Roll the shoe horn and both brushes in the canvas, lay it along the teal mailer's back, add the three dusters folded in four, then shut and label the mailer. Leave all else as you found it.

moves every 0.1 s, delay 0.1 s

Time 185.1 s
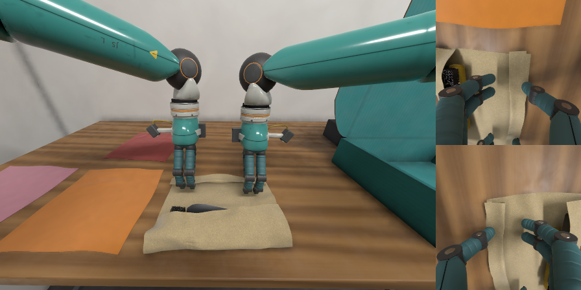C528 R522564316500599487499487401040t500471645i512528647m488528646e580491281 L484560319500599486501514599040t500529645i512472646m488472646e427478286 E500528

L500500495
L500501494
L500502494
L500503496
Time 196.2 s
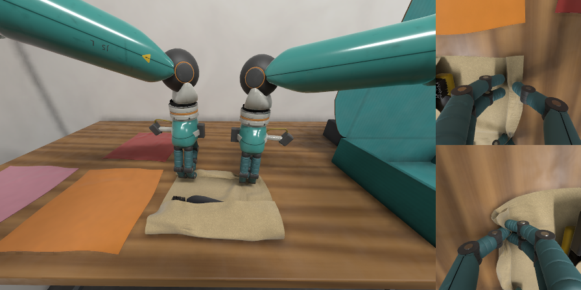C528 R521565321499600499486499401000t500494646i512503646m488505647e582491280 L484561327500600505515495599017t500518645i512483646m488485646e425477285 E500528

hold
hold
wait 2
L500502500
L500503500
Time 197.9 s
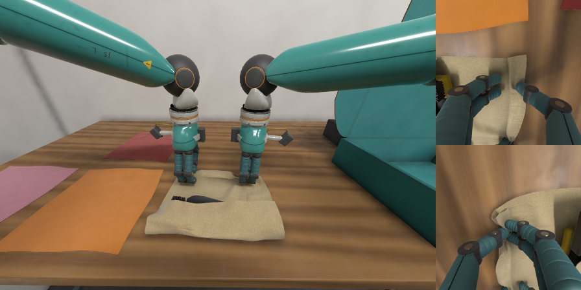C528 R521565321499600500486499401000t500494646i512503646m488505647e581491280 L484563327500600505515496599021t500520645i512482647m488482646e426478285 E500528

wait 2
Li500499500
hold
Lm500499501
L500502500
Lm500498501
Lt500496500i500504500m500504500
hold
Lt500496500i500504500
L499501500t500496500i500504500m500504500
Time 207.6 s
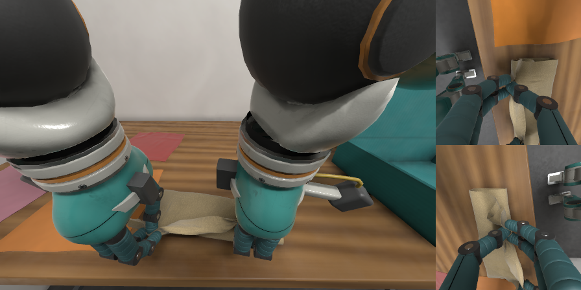C528 R513555281500598521483521404000t500494646i512503646m488505647e586492279 L476554281500598522517479596000t500505646i512496647m488495647e408470280 E500528

R500506499497500500500 L499508495497500500500
R500505499 L499506497498500500500
hold
hold
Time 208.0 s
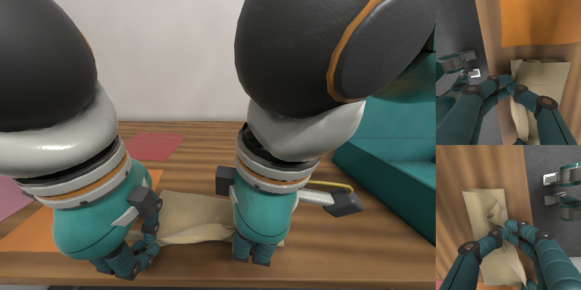C528 R513558280500598517483517403000t500494646i512503646m488505647e586493278 L475558279500598518517482597000t500505646i512496647m488495647e407472280 E500528

hold
R500500499499500500500 L500501499499500500500
R500501499498500500500 L500501497498500500500
R499502498497500500500 L499501495497500500500
R499502497496500500500 L499502495497500500500
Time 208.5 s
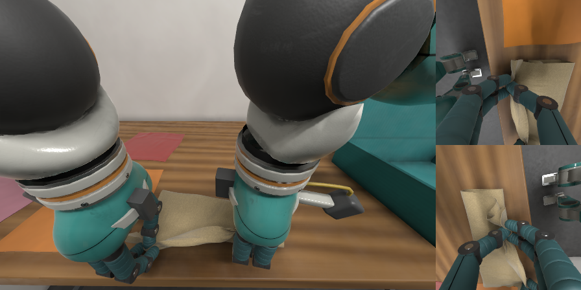C528 R513558279500599515483515403000t500494646i512503646m488505647e586493278 L475558278500599516517484597000t500505646i512496647m488495647e407472280 E500528

R499503496496500500500 L499502494496500500500
R499503496496500500500 L499502494496500500500
R499502496496500500500 L498502494496500500500
R499502497496500500500 L498502494496500500500
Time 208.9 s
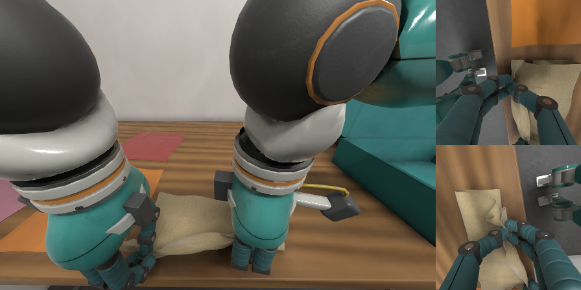C528 R513559278500600509483509402000t500494646i512503646m488505647e586494278 L475559276500599510517490598000t500505646i512496647m488495647e406473279 E500528

R499502498497500500500 L499502495497500500500
R500502498498500500500 L500501497497500500500
L500501498
hold
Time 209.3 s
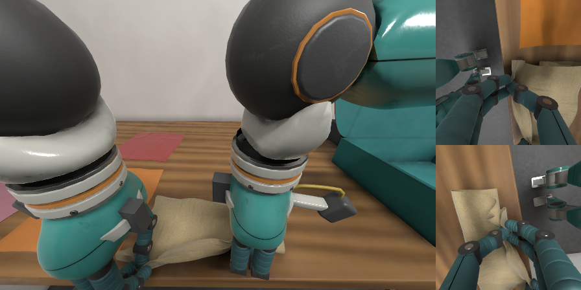C528 R512560277500600506483505402000t500494646i512503646m488505647e586495278 L475559274500600506517494598000t500505646i512496647m488495647e406473279 E500528

hold
hold
R500500499t500522487i500485492m500483491 Lt500479487i500517491m500516491
R500500498t500509494i500497497m500494496 L499499499t500492494i500505496m500505496
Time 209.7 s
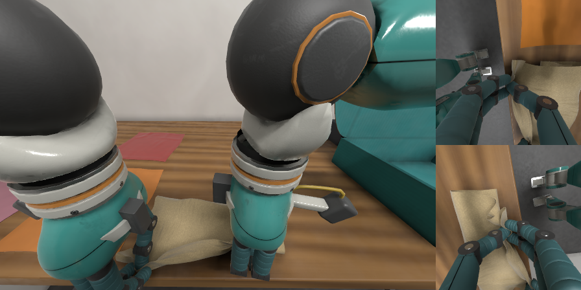C528 R512560276500600505483505402000t500494646i512503646m488505647e586495278 L474560274500600505517495598000t500506646i512496647m488495647e406473279 E500528

R499500497t500493499i500510500m500508499 L499499497t500507499i500492499m500492499
R499500496t500488500i500514501m500512500 L499500496t500513500i500487500m500488500
R499500496t500486501i500516502m500514501 L499500496t500514501i500485501m500487501
R499500497t500491501i500510501m500509501 L499500497t500510501i500490501m500491501
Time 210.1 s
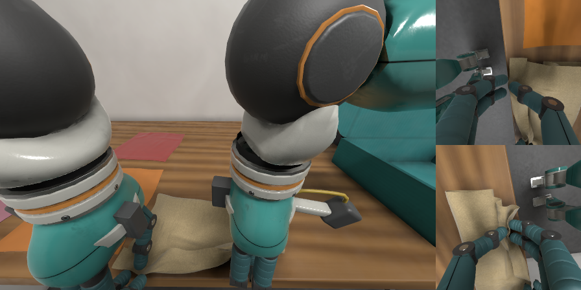C528 R512560275500600505483505402012t500485645i512514646m488514646e586495278 L474559272500600505517495598012t500516645i512486646m488486646e406473279 E500528

R499499497t500497500i500504500m500504500 L500500497t500503500i500496500m500497500
L500500498
R500500499i500499500 Lt500499500i500501500
hold
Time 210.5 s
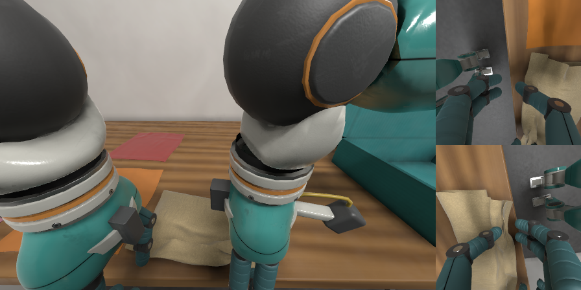C528 R512560274500600506483505402019t500481645i512518647m488518647e585495278 L474559271500600505517495598019t500519645i512482647m488483646e406473279 E500528

hold
Rm500499500
hold
hold
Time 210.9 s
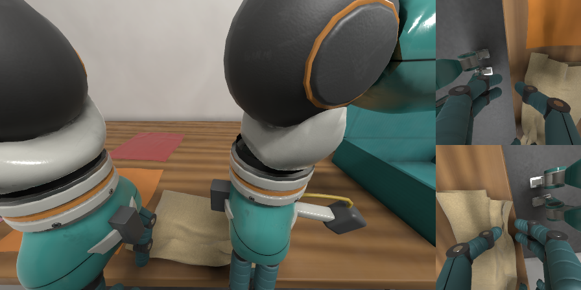C528 R512560274500600505483505402019t500481645i512517647m488517647e585495278 L474559271500600505517495598019t500518645i512483647m488483646e406473279 E500528

R500496499 L500496499
R500491499 L500491498
R500486499 L500486499e499487500
R500484499 L500483500e499485499
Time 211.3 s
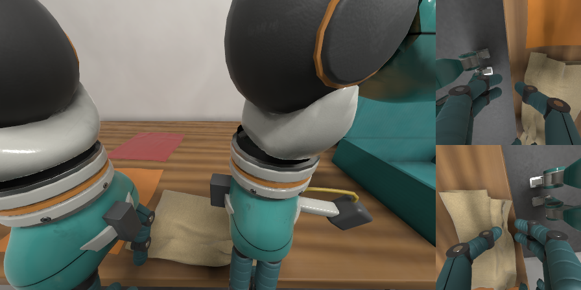C528 R512557274500600506483505402019t500481645i512517647m488517646e585494278 L474557271500600505517495598019t500518645i512483647m488483646e405472279 E500528

R501483501499500500500 L500483501499500500500e498486498
R502483502498500500500 L499484503e497487498
R503483504497500500500 L498485506498500500500
R504483506 L497485509497500500500
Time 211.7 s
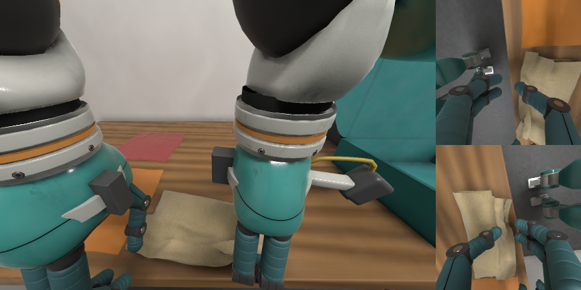C528 R513549274500600503483503401019t500481645i512517647m488517646e587489279 L473549272500600504517496598019t500518645i512483647m488483646e404465278 E500528

R505483508498500499500 L496485512
R506485509498500499500 L496487514498500500500
R505488508498500500500 L497490512
R504492507 L497493509499500500500
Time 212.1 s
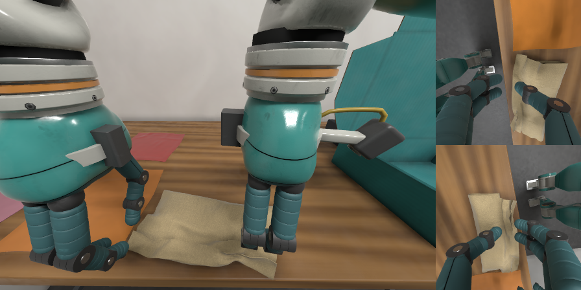C528 R515542278500600500483500401019t500481645i512517647m488517646e589484280 L472543277500600501517499599019t500518645i512483647m488483646e401461276 E500528

R503496504 L498496506
hold
L500500500
hold
Rt500496500i500504500m500505500 L500500500
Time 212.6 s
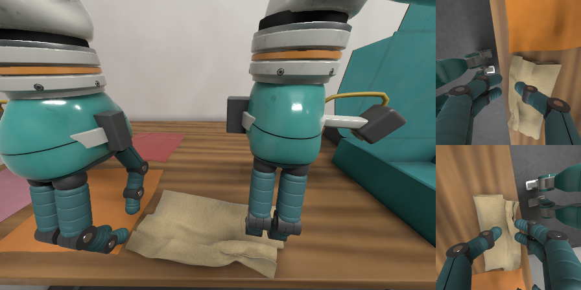C528 R516541279500600500483500401019t500481645i512517647m488517646e590484279 L471542279500600500517500599019t500518645i512483647m488483646e401460275 E500528

R498500501t500487500i500513500m500513500 L497499503500499500500
R497500503t500479500i500521500m500521500 L493497506
R495500506t500474500i500526500m500526500 L488495510500498500500
R493500508t500479500i500522500m500522500 L484493513
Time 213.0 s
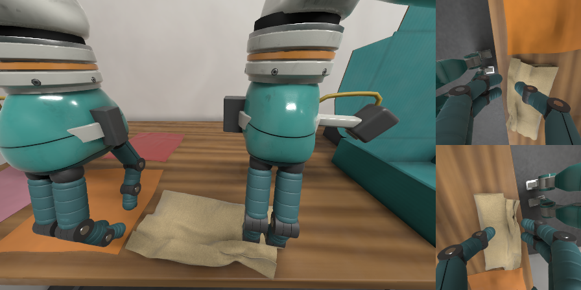C528 R514541280500600500483500401055t500463646i512535647m488535647e588484280 L468541281500600500515500599019t500518645i512483647m488483646e398459274 E500528

R492500509 L480492516500498500500
R491500510500501500500 L477492517500497500500
R490500509 L476492517500497500500
R490501509 L476492517500497500500e486491487
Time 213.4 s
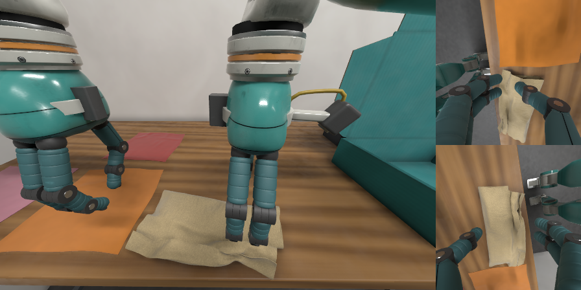C528 R510541284500600500482500402081t500450646i512549647m488548647e584483281 L459537289500600500512500599019t500518645i512483647m488483646e391456268 E500528

R491501509 L475492517500497500500
R491501509 L475493516500497501500
R490502509 L475493516500497501500
R491505508 L475494515500497500500
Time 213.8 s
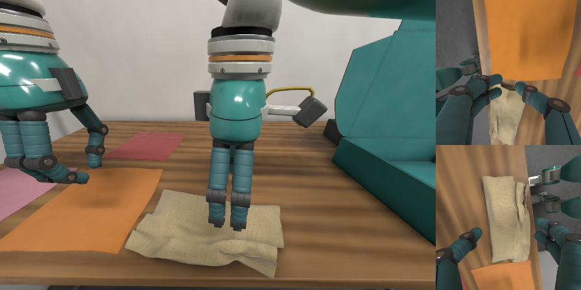C528 R507541288500600500482500402081t500450646i512549647m488549647e581483283 L449533295500600500507500600019t500518645i512483647m488483646e386454263 E500528

R491506508 L474494515500497500500
R490506508 L474495515500497500500
R492507507 L476496513
R493506505 L479496510500498500500
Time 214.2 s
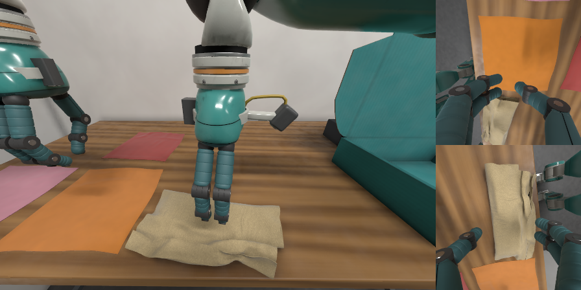C528 R502544292500600500482500402082t500450645i512549647m488549647e576485283 L436531302500600500503500600019t500518645i512483647m488483646e381453257 E500528

R495505504 L484497508
R496503503 L490498506500499501500
R498502501 L495499503
hold
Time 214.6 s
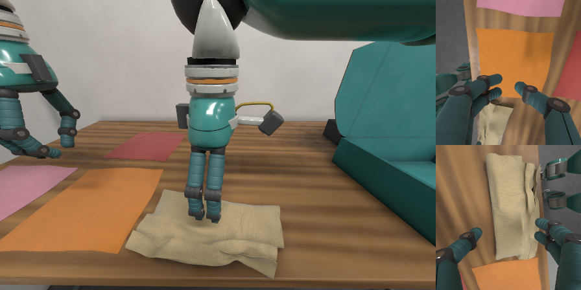C528 R501546293500600500482500402082t500450646i512549647m488549647e574486284 L431530305500600500501500600019t500518645i512483647m488483646e379453256 E500528

hold
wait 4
R499503501t500506500i500496500m500495500
R499506502499501501500
R498510502i500496500
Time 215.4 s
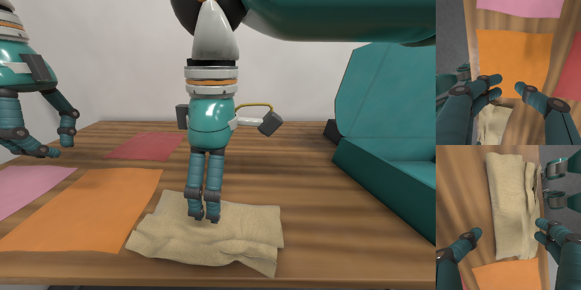C528 R500546293500600500482500402080t500451646i512549647m488548647e574486284 L431530305499600500501500600019t500518645i512483647m488483646e379453255 E500528

R497513503499500500500i500496500m500497500
R496514503499500500500t500497500i500500499m500499500
R496513502t500504500i500495500m500495500
R497511502499500500500t500501500i500498500m500499500
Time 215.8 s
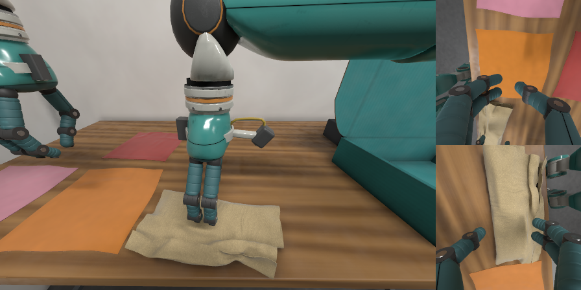C528 R499552295500600498481498402072t500455646i512544647m488544647e572490283 L431530305499600500501500600019t500518645i512483647m488483646e379453256 E500528

R498508502t500507500i500495500m500495500
Rt500499500i500501500m500501500
Rt500499500i500501500
R500500500
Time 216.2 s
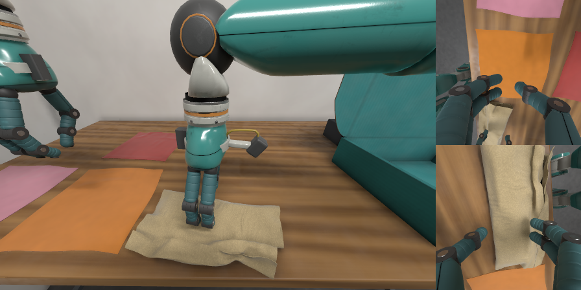C528 R498555295500600497481497402067t500458646i512542647m488541647e571491283 L431530305499600500501500600019t500518645i512483647m488483646e379453255 E500528

hold
hold
R500502500
R500505500
R500506500
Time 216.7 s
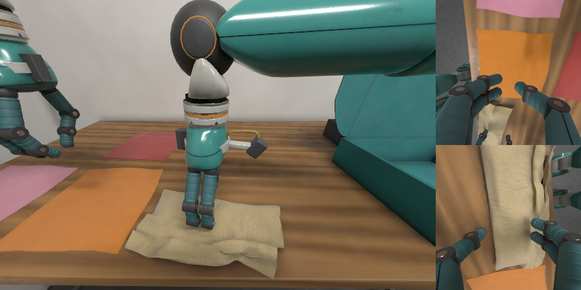C528 R498556295500600497481497402068t500457646i512542647m488542647e571491283 L431530305499600500501500600019t500518645i512483647m488483646e379453255 E500528

R500506499
R499506499
R499505500
R500504500
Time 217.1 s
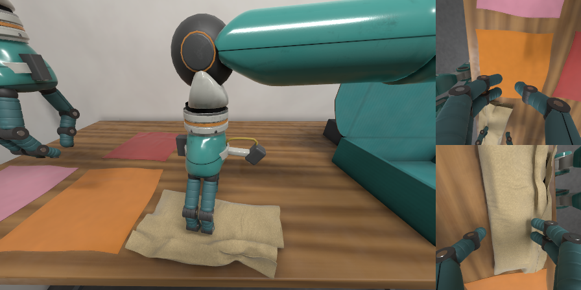C528 R498559295500600497481497402068t500457646i512542647m488542647e571493282 L431530305499600500501500600019t500518645i512483647m488483646e379453255 E500528

R500505500
R500505500
R500504500
R500504500
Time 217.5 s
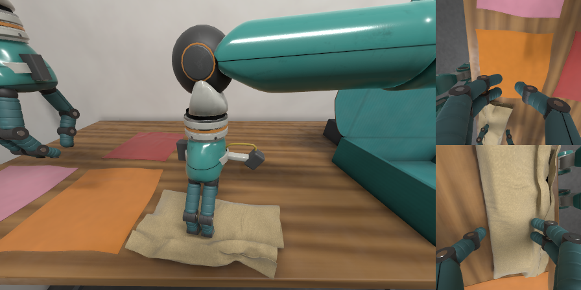C528 R498561295500600497481497402068t500457646i512542647m488542647e570494282 L431530305499600500501500600019t500518645i512483647m488483646e379453255 E500528

R500504500
R500504500
R501505501
R501506501e499499499
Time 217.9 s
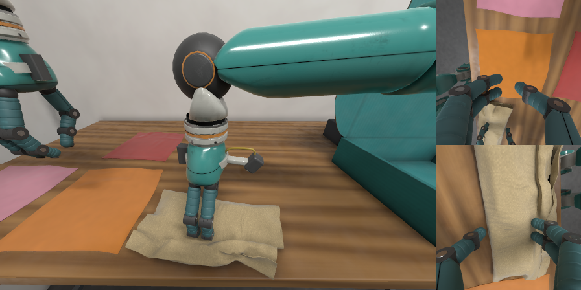C528 R498562295500600497481497402069t500457646i512542647m488543647e570495282 L431530305499600500501500600019t500518645i512483647m488483646e379453256 E500528

R500505500m500499500
R499504500
R500506499
R500504500
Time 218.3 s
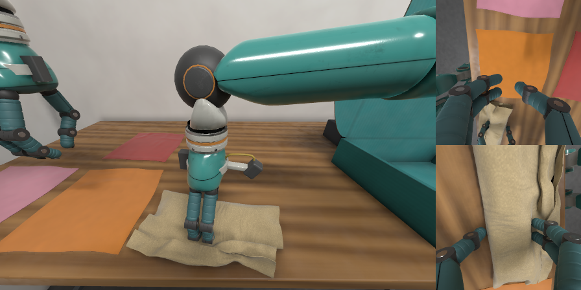C528 R498565295500600497481497402069t500457645i512542647m488543647e570495281 L431530305499600500501500600019t500518645i512483647m488483646e379453256 E500528

R500500500 L500500500
hold
hold
hold
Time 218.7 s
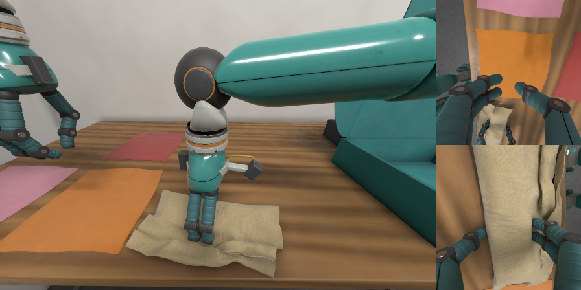C528 R498565295500600497481497402069t500457645i512542647m488542647e570495281 L431530305499600500501500600019t500518645i512483647m488483646e379453255 E500528

hold
hold
Rt500501500i500498500m500498500
R500500499t500505500i500495500m500495500
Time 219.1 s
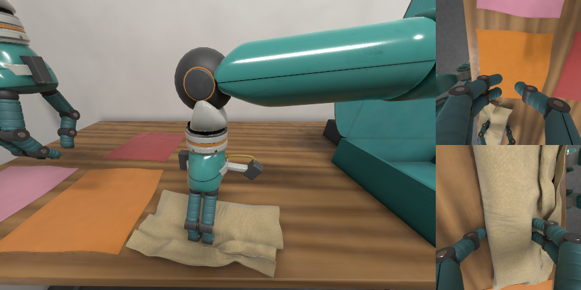C528 R498565295500600497481497402069t500457645i512542647m488542647e570495281 L431530305499600500501500600019t500518645i512483647m488483646e379453255 E500528

hold
R500499499t500505500i500495500m500495500
Rt500505500i500495500m500495500
Rt500505500i500495500m500495500
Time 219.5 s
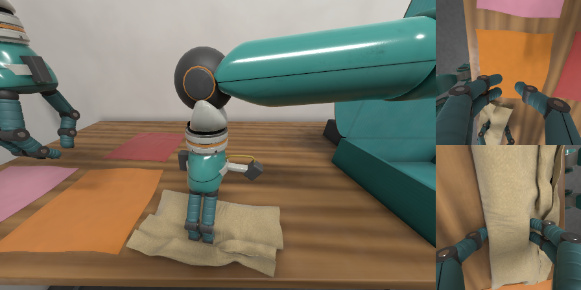C528 R498565295500600497481497402058t500462646i512537647m488537647e570495281 L431530305499600500501500600019t500518645i512483647m488483646e379453255 E500528

R500500500t500505500i500495500m500495500
Rt500505500i500495500m500495500
Rt500505500i500495500m500495500
Rt500505500i500495500m500495500
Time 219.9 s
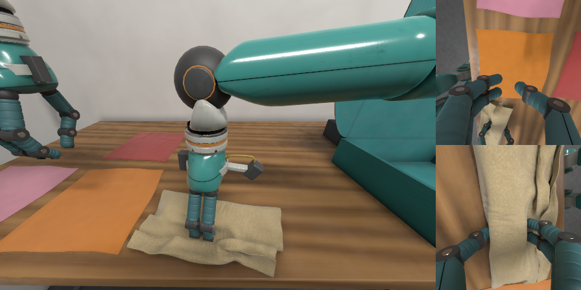C528 R498565295500600497481497402049t500467646i512533647m488532647e570495281 L431530305499600500501500600019t500518645i512483647m488483646e379453255 E500528

Rt500505500i500495500m500495500
Rt500506500i500494500m500495500
Rt500506500i500494500m500494500
Rt500501499
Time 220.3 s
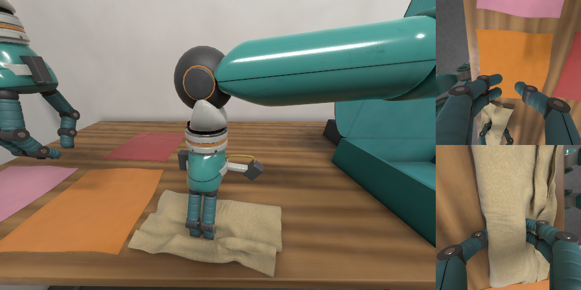C528 R498565294500600497481497402044t500469646i512530647m488530647e570495281 L431530305499600500501500600019t500518645i512483647m488483646e379453255 E500528

Ri500493499m500493499
Rt500502499i500493499m500498499
Rt500501499i500493499
Ri500493499
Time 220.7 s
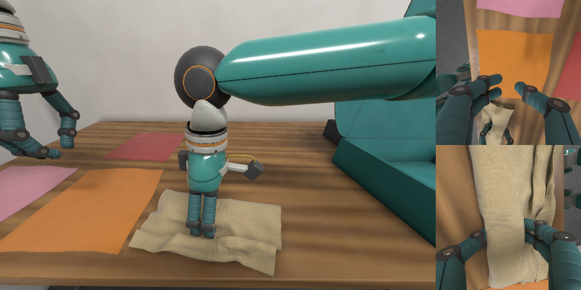C528 R498565294500600497481497402045t500466646i512528647m488529647e570495281 L431530305499600500501500600019t500518645i512483647m488483646e379453255 E500528

Rt500504499i500496499m500497499
Rt500511498i500492498m500492499
Rt500517496i500488496m500488497
Rt500518496i500486496m500487497
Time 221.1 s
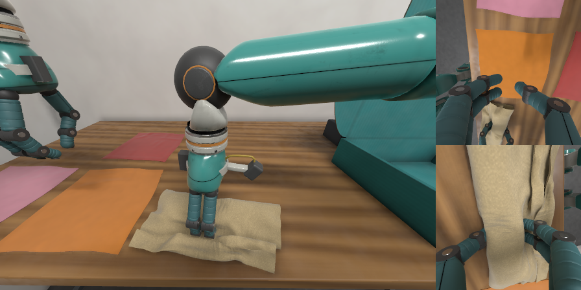C528 R498565295500600497481497402044t500466646i512527647m488528647e570495281 L431530305499600500501500600019t500518645i512483647m488483646e379453255 E500528

hold
Ri500487496
hold
hold
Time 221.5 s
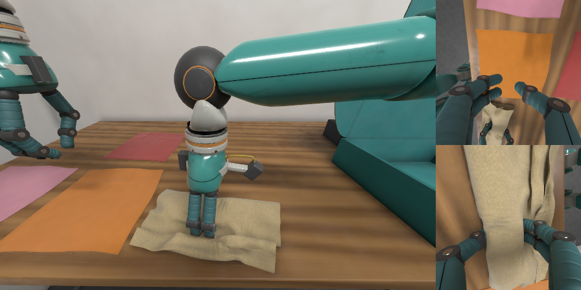C528 R498565295500600497481497402043t500467646i512527647m488528647e570495281 L431530305499600500501500600019t500518645i512483647m488483646e379453255 E500528

hold
hold
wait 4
R500498500
R500495500
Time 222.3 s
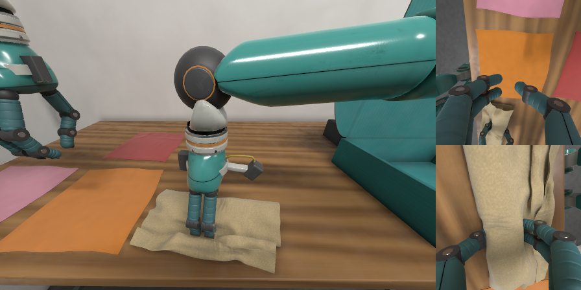C528 R498565294500600497481497402043t500467646i512527647m488528647e570495281 L431530305499600500501500600019t500518645i512483647m488483646e379453255 E500528

R500492501
R500491501
R500489501
R500487502
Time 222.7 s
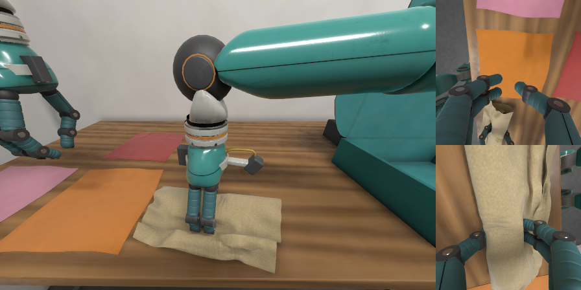C528 R498561295500600497481497402043t500467646i512526647m488528647e570493282 L431530305499600500501500600019t500518645i512483647m488483646e379453255 E500528

R500486503501500499500
R500487504
R500488505501499500500
R500487506
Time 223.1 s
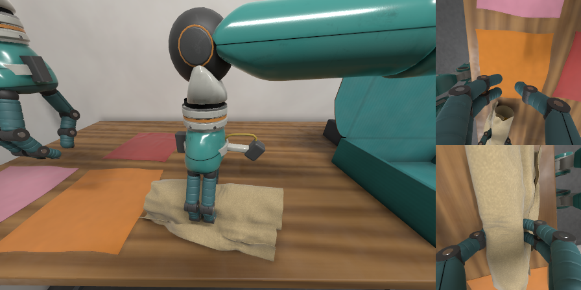C528 R498556296500600498481498402043t500467646i512526647m488528647e570490283 L431530305499600500501500600019t500518645i512483647m488483646e379453255 E500528

R500487506501499500500
R500488506
R500488506
R500487505
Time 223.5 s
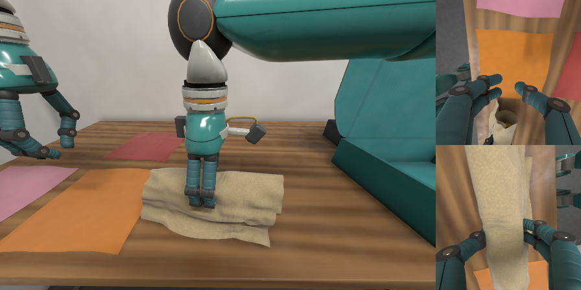C528 R498551299500600500483500402043t500467646i512526647m488528647e570487284 L431530305499600500501500600019t500518645i512483647m488483646e379453255 E500528

R501487505501499500500
R502488505
R503488504
R503487504
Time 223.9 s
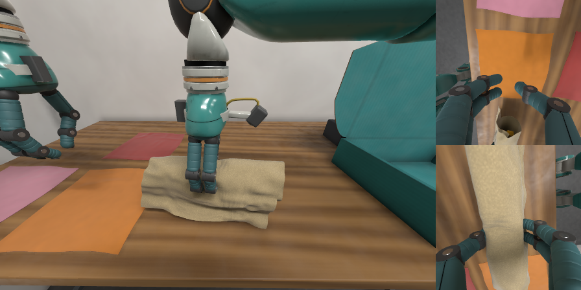C528 R499545301500600501484501401043t500467646i512526647m488528647e571483284 L431530305499600500501500600019t500518645i512483647m488483646e379453255 E500528

R503487504
R504488504
R504489504499499500500
R503490503
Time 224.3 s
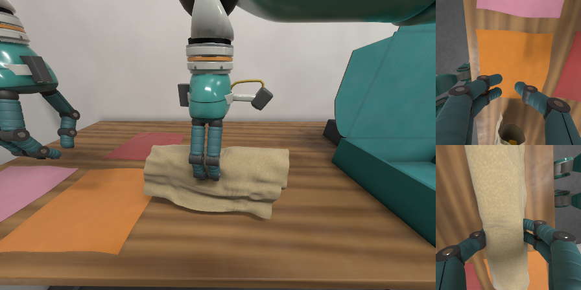C528 R500539303500600500484501401043t500467646i512526647m488528647e572481285 L431530305499600500501500600019t500518645i512483647m488483646e379453255 E500528

R502492502
R502495501
R501497501
hold
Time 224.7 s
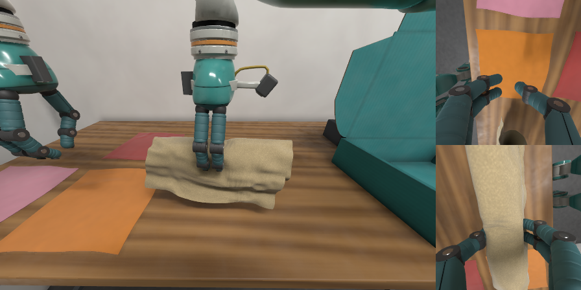C528 R501536304500600500484500401043t500467646i512526647m488528647e573479285 L431530305499600500501500600019t500518645i512483647m488483646e379453255 E500528

R500500500
hold
hold
hold
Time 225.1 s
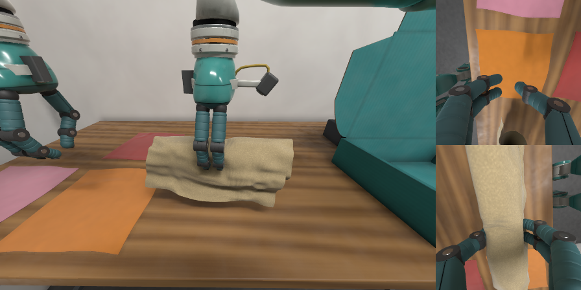C528 R501536304500600500484500401043t500467646i512526647m488528647e573479285 L431530305499600500501500600019t500518645i512483647m488483646e379453255 E500528

hold
hold
hold
R503497500500502500500
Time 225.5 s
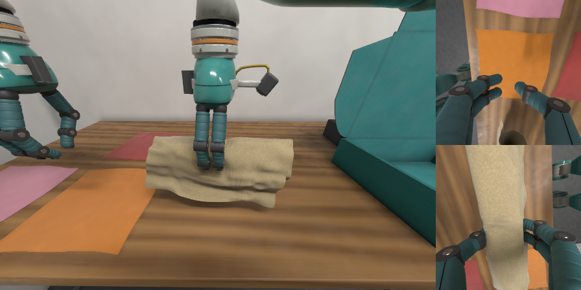C528 R501536304500600500484500401043t500467646i512526647m488528647e573479285 L431530305499600500501500600019t500518645i512483647m488483646e379453255 E500528

R507493501500505500500
R512488501500508500500
R516485502500510500500
R519483502500513500500
